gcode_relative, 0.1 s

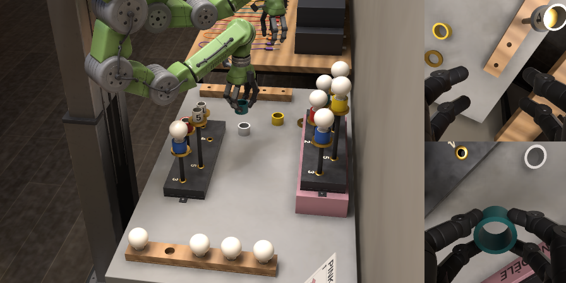R 363 77 190, -1 0 -100, 64 77 0, 24, tips 19 -20 146, 18 20 146, -18 20 145, -18 -20 146. L 430 437 277, -1 0 -100, -50 87 0, 57, tips 19 36 147, 18 -36 146, -18 -36 146, -18 36 146. Base. Camera 603 -1510 1121, -18 81 -56, 98 19 -4

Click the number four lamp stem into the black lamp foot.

T1 G91 G1 X-1.7 Y0.9 Z0.6 A0.0 B-0.2 C0.0 S9.3
T2 G91 G1 X-1.9 Y0.9 Z0.4 A0.0 B-0.2 C0.0 S57.4
M100 (base) -25.0 8.6 -0.1
